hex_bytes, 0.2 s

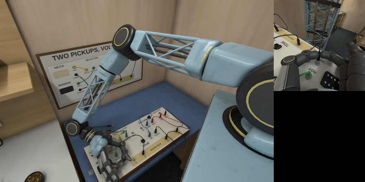R -49 650 348, 83 35 -43, -41 -12 -90, 2, tips 0 -14 158, 30 95 177, 0 11 160, -30 95 176. Base. Camera 724, 1 59 81, 100 -2 0

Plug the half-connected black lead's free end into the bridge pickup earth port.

7FE8067B78037D77F8FFF800800800800800800800800800800800800800800800
